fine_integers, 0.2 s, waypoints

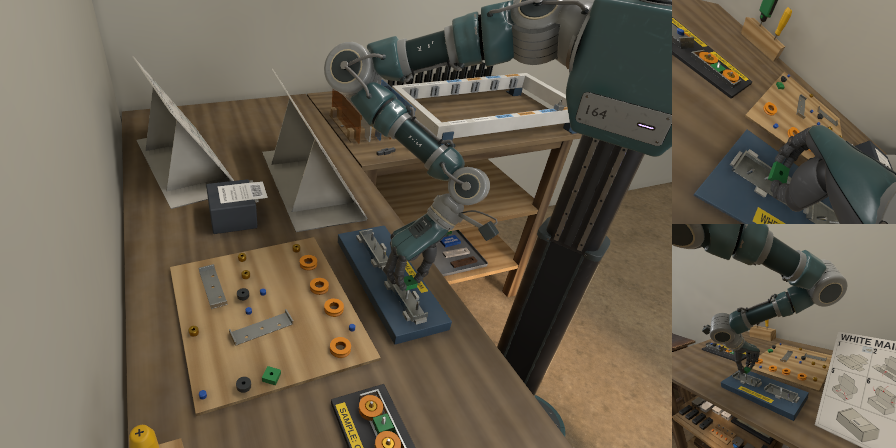R 311 -202 83, -1 0 -100, 87 -50 0, 22, tips 14 27 124, 24 63 126, 6 64 125, -10 42 56, -22 42 51. Base. Camera 968 119 754, -63 -49 -60, -64 77 4
31108,-20235,8311,-27160,-15729,71,2164,1442,2711,12408,2370,6322,12557,622,6426,12492,-1042,4245,5591,-2207,4229,5095,0,0,0

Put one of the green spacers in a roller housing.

30895,-20162,7812,-27143,-15731,112,713,1566,3908,12126,2267,5671,12368,604,5975,12318,-1065,4268,5577,-2154,4189,5117,-4,0,1
